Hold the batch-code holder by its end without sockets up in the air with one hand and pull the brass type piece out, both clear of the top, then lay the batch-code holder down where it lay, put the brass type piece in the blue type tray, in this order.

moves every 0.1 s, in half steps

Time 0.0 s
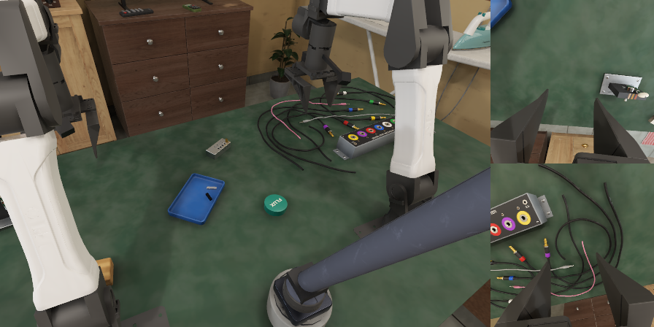C541 R552596422501600498409500458075 L418597360501600499409500458075

R500500500500500500494 L500500500500500500497
R496498499501496502500 L505500503502502499500
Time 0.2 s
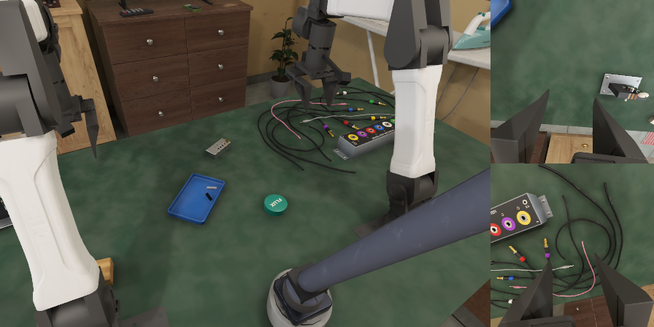C541 R552596422501600498409500458069 L418597360501600499409501458072

R491496498501492504495 L517498508504506499497
R481494497503484510500 L533496514510514499500
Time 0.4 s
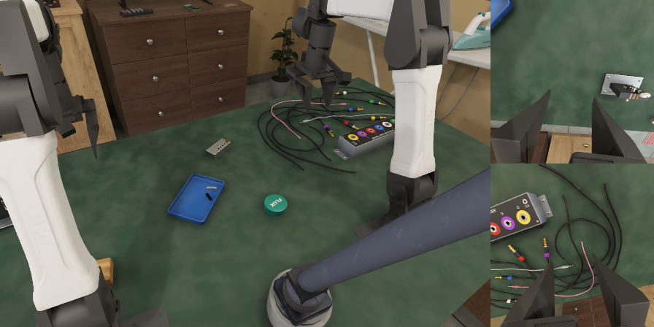C541 R551595422500600497410499456064 L419597361501600500408501460069

R465488493504474515494 L552494525516522500500
R454484490508464521500 L568494536520526499500
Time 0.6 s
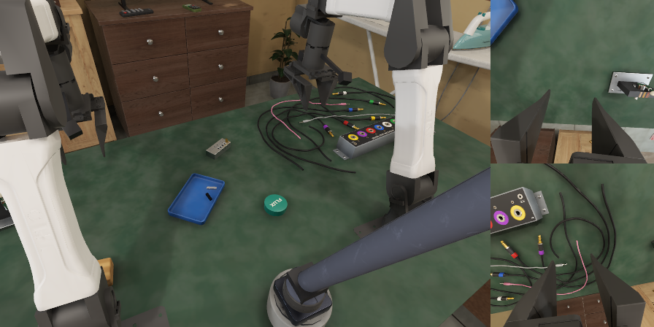C541 R548595421495600499414495449058 L424597363502600505406503466069

R449482489508460523494 L574494544522530498495
R447482489506460523500 L576494544522530498500
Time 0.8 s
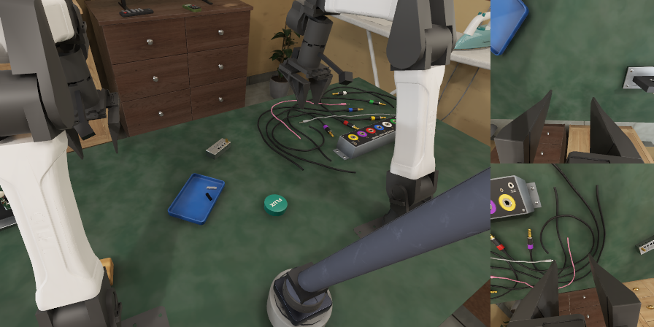C541 R544593420488599500422491438052 L430596367503599511403506475064

R445480490506460521494 L575494542522530498497
R443480488506460521500 L577496539522530498500
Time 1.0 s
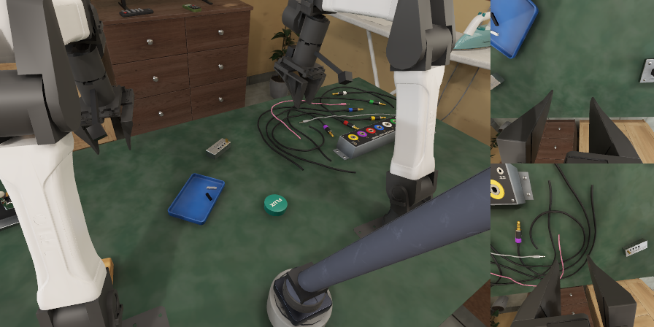C541 R540592419483598499430487430046 L436596371505598517402507484061

R442476491508460523495 L577498541522532498500
R442478491509460525500 L580498543522532498500
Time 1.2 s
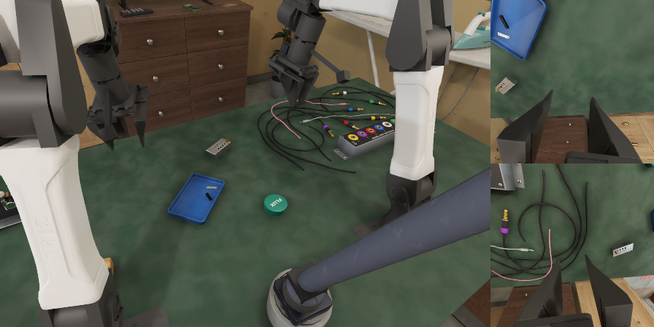C541 R535591418477597498440484422041 L443596374507597523401509493061

R442480491509460525494 L582498542522532498495
R441482489509460525500 L584500542522532498500
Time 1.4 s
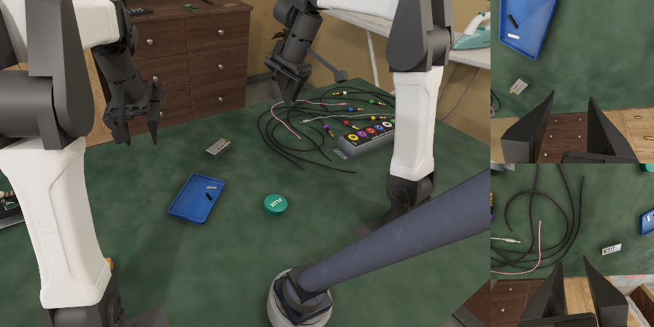C541 R530589417470595497450482415035 L450596378510595528400509503056

R441484489509460525494 L582504542522530498497
R443484486509460525500 L582508542524530498500
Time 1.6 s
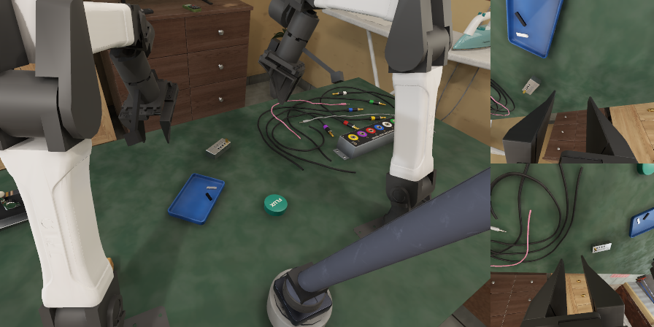C541 R525589416464593495462480410029 L457597382513593533401509512053

R443484486508460523500 L579512541524532498500
R443484488508460523500 L579516539524532498500
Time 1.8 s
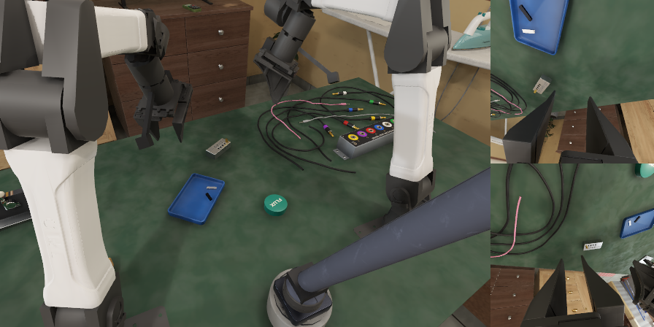C541 R521588415459591492474480406029 L463598385517591538403508522053

R441484489509460525500 L579520539522532498500
R444490490506460523500 L578526537522532498500
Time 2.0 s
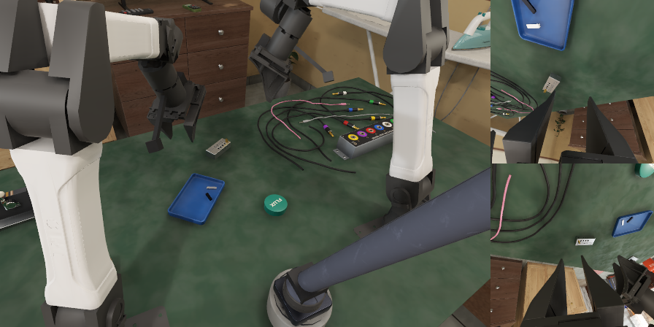C541 R516586414454588489487481403029 L470599389521588543405507531053

R444494490506460523497 L576536537522532498500
R446496492506460523497 L569542533520530499500
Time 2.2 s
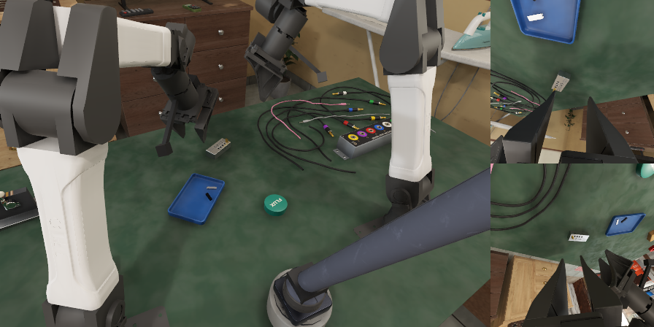C541 R511586413450585485500482402026 L476602392525584547409505540053

R454498490506460521500 L557544528520530499500
R462496491505466519500 L543538520518526499500
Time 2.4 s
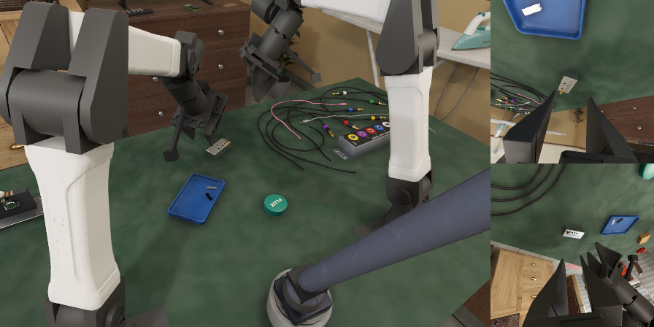C541 R508585412447582480512484402026 L481605395530581550412502548053

R474498495504474515500 L528530513514522498500
R484498496503482510500 L517520508508514500500
